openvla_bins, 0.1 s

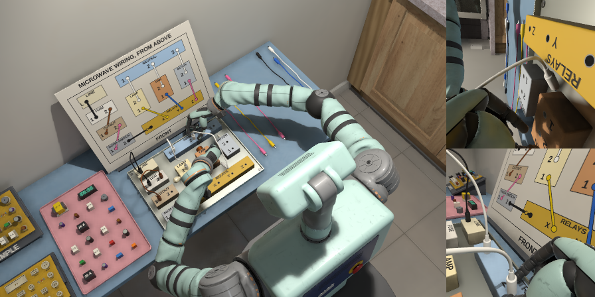R -99 -45 1442, -17 89 42, -94 -27 20, 11, tips 13 23 104, 13 56 105, 5 37 62. L -56 16 1400, -34 -12 93, -74 65 -19, 10, tips 13 -23 104, 13 -55 105, 6 -36 63. Base. Camera 1289, -6 -47 -88

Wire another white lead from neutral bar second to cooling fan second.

129 121 124 128 128 128 36 128 128 128 128 128 128 128 128 128 129 128 120 128 128 128 34 128 128 128 128 128 128 128 128 128 128 128 128
